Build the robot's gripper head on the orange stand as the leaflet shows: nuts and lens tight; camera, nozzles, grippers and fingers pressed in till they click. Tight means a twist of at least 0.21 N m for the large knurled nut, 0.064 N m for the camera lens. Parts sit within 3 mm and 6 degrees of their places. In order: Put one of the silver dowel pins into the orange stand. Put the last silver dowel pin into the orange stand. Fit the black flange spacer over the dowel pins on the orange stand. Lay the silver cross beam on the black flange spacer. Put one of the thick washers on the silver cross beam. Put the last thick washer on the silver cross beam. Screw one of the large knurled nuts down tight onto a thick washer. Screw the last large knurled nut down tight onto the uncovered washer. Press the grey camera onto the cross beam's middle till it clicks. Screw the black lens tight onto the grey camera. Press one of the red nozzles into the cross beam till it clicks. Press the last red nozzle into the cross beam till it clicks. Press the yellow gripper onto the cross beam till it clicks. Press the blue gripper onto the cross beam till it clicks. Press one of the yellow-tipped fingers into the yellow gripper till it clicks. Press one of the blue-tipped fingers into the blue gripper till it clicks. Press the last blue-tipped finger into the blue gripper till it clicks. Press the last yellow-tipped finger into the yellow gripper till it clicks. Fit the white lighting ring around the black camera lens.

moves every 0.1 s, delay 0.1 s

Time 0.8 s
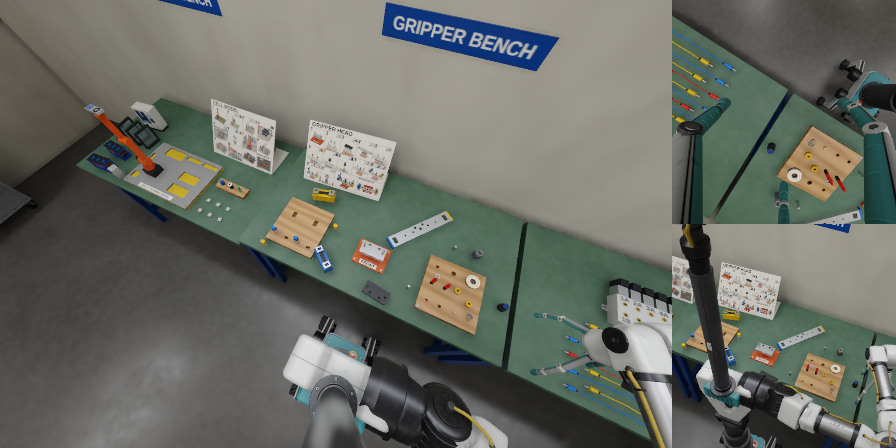C562 R657704257500600500409500540175t500404700i583548700m417548700e623633172

R498524500500500500500e497515501
R498524500e497515502
R499525500e497515502
R499525500e497514502
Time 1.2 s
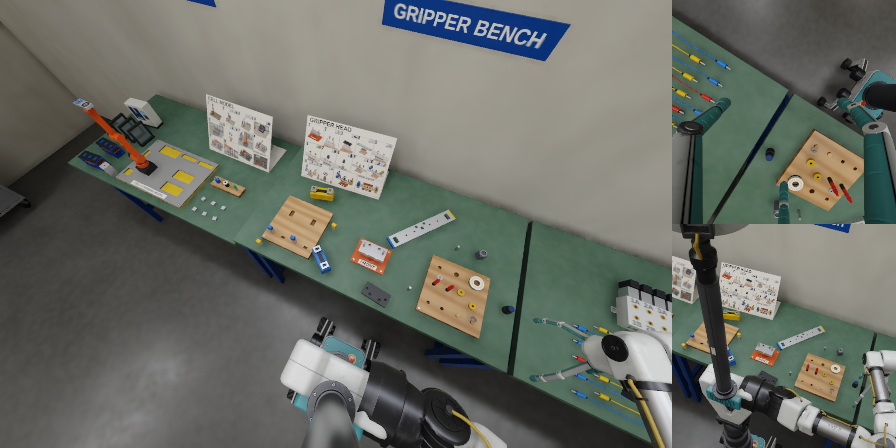C562 R655704253500600499409500541175t500404700i583548700m417548700e620629168

R499522500e497513502
R498521499e496511502
R498519499e495510502
R498515499e494510502
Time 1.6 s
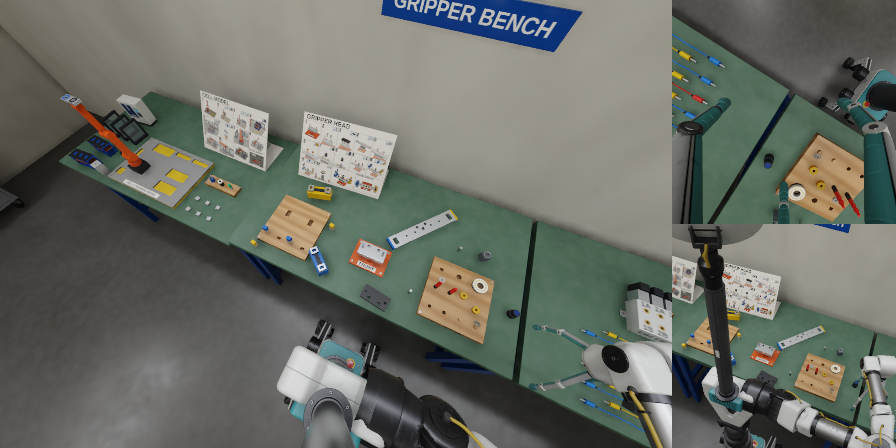C562 R653704249500600499409500540175t500404700i583548700m417548700e617626164

Re495505501
hold
hold
hold
